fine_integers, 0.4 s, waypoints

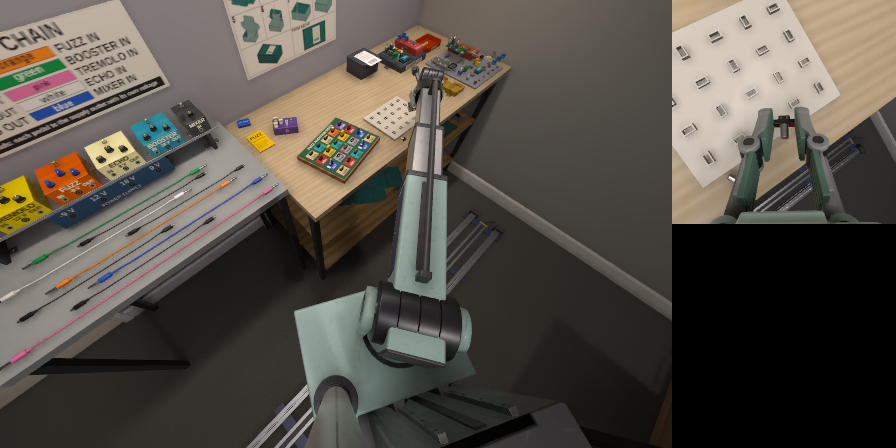R 858 -432 100, 51 -22 -83, -5 -97 22, 20. Base. Camera 18 152 790, 47 -13 -87, -27 -96 0
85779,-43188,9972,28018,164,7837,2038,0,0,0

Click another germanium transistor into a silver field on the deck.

83448,-27979,10119,28832,4700,1273,0,12,-16,0
